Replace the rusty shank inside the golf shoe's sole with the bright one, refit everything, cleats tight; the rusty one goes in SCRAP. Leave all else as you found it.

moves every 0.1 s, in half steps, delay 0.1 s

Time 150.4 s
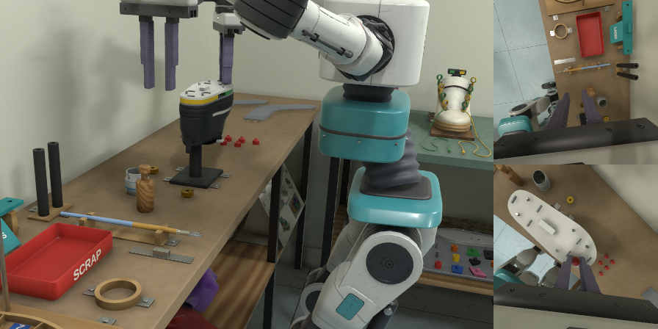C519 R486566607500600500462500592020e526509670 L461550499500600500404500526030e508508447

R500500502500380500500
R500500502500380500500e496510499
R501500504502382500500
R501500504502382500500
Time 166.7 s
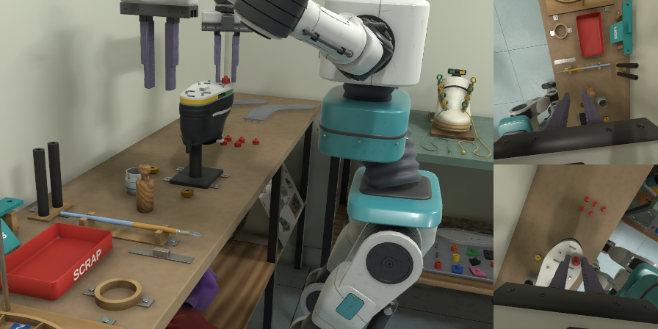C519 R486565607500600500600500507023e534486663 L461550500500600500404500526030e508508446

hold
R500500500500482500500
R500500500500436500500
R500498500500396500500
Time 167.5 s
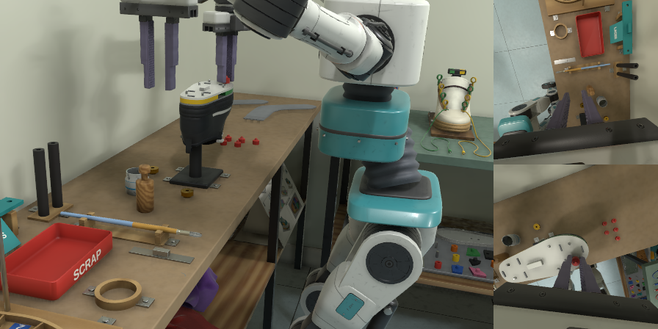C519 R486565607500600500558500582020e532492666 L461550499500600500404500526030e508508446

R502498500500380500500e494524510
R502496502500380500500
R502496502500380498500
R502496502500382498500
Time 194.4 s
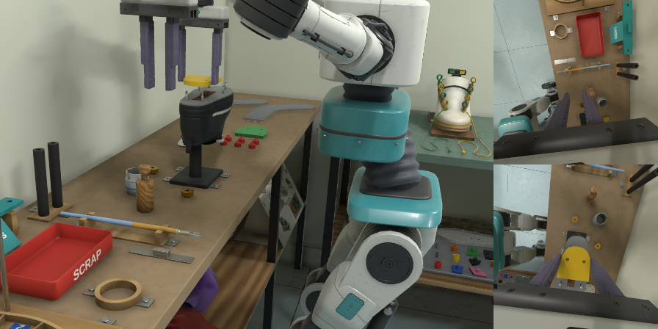C519 R472560576499600500403499525072e512503636 L461550499500600500404500526030e508508446

R532494616 L506500538
R533496618500500498500 L512500573
R533498620e555504598 L518500605
R533498618 L520500627
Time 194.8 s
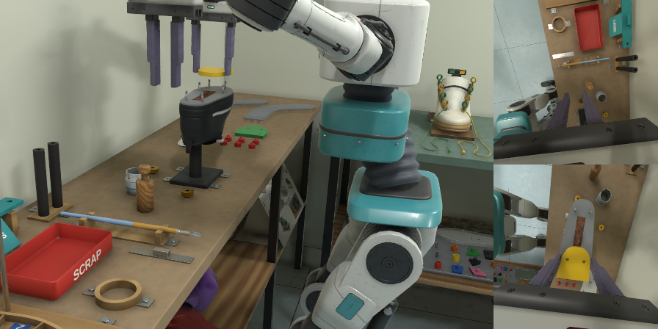C519 R479559601499600499403499526072e520503659 L463551510500600500404500526030e505506450

R533498618 L522500634e451452583
R531500618 L522502634e455454592
R531500618 L522502634e459460598
R532500616 L522506634e462468605
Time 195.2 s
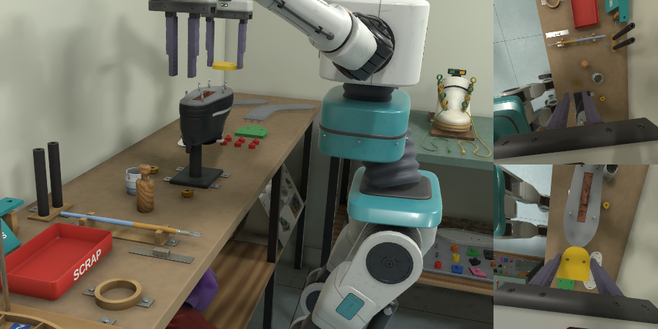C519 R486559627499600499403500525072e535506678 L468551539500600499404500526030e495496467

R532500614 L520510635e468476612
R529500608 L520516635e473486617
R524500587 L519526631e479494615
R516500562 L519536621e484504610
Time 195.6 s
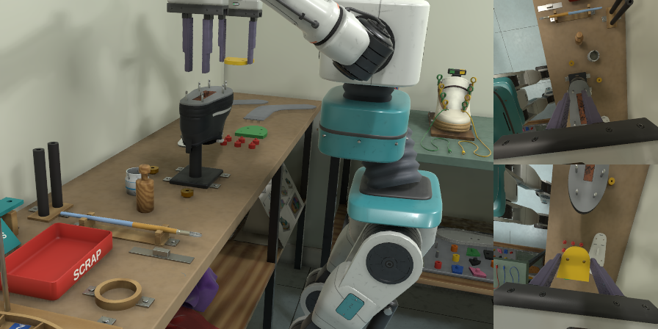C519 R493559651500600499403500526072e551511691 L473554569500600499404501526030e487490492

R507500531 L514544587502498502500e489512580
R502500508 L506546552e492516545
R500498498 L499528523
hold
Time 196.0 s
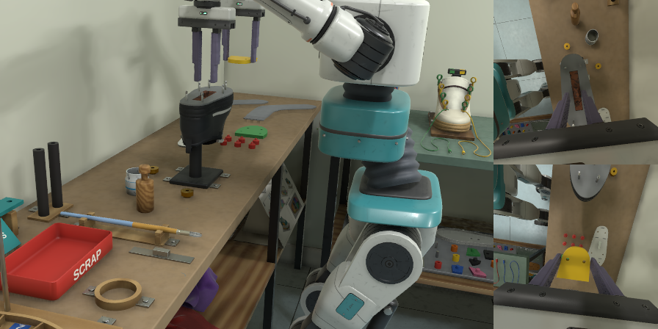C519 R494559657500600500403500526072e556512693 L475563585500600499403500526030e485492510

L500500500
hold
L498504498
L498516498
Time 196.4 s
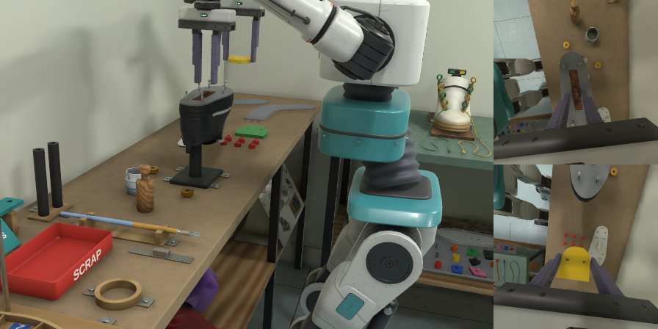C519 R494559657500600500403500526072e556512693 L475563586500600500403500526030e484493511

L498530498
L498534498
L500528498500502500470
L502516500
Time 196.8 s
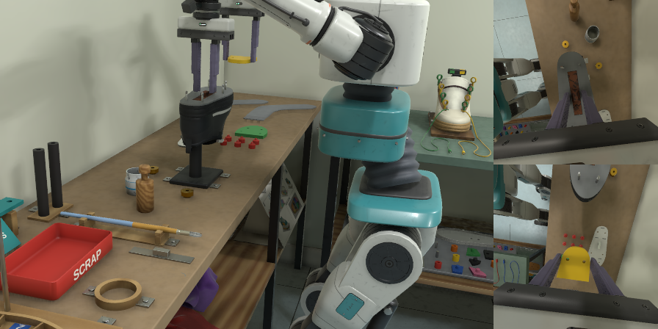C519 R494559657500600500403500526072e556512693 L475569585500600500403500526030e483495511

L500506500
hold
hold
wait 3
L500480500
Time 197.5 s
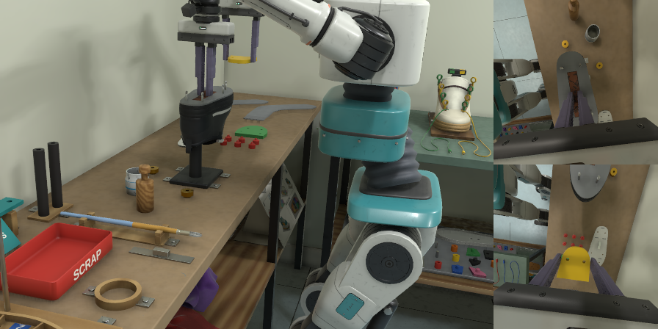C519 R494559657500600500403500526072e556512693 L475570585500600500404500526011e483496511

L497462497500496500500
L490454476500476500500e514472478
L480456447500452500500
L464464412500436500500
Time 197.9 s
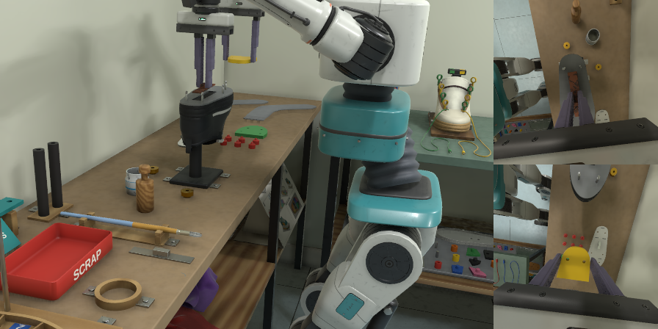C519 R494559657500600500403500526072e556512693 L474564583500600500402500519011e484493509

L454478387500426498500e517488404
L449488376500424498500e523494401
L449492376498428500500e526502406
L449496376498430500500e527508412
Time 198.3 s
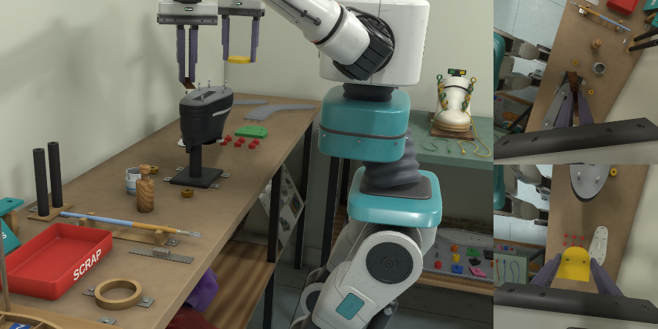C519 R494559657500600500403500526072e556512693 L465558561500600501406500466011e488490489

L449498376498430500500e529512418
L449498376498430500500e530516425
L449500376498430500500e530518434
L449500376498432500500e530518442
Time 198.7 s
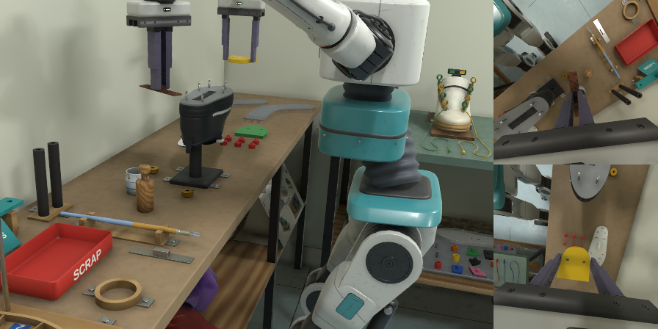C519 R494559657500600500403500526072e556512693 L454558533500600501436500423011e495493470

L449498376498432500500e528518451
L449498376498430500500e524518460
L449500376500430500500e519518467
L447506377498428500500e513522475
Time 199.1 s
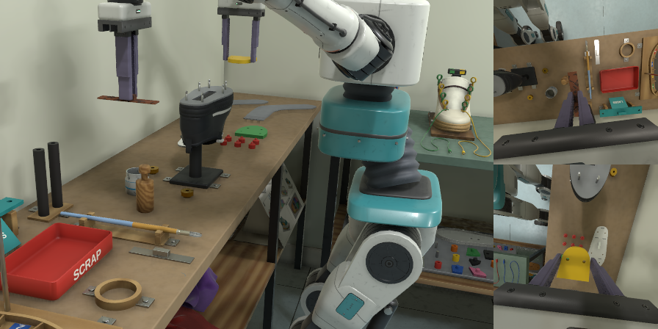C519 R494559657500600500403500526072e556512693 L443558506500600500484500401011e501497458

L447512377498424500500e502530481
L450526380498420500500e497530486
L451542384498414500500e494534491
L454564396498408500500
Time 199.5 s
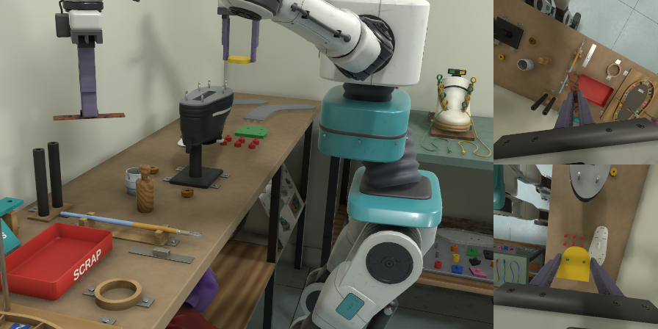C519 R494559657500600500403500526072e556512693 L432561479501600501541500409011e502503454

L462586412498406502500
L472608441497410503500e488554492
L482622465498422502500e488552494
L490622484500452502500
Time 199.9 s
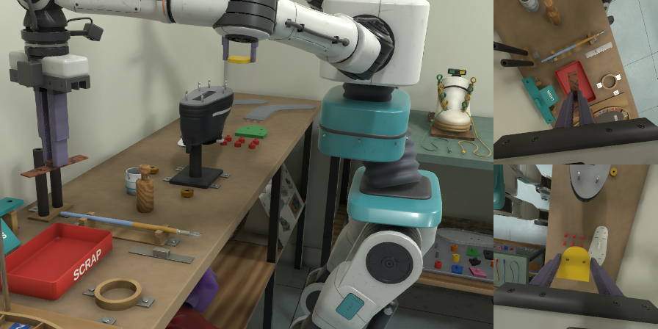C519 R494559657500600500403500526072e556512693 L424579460500600500590500456011e499513453

L496608499500484502500
L499584504
L498558502
L498528502
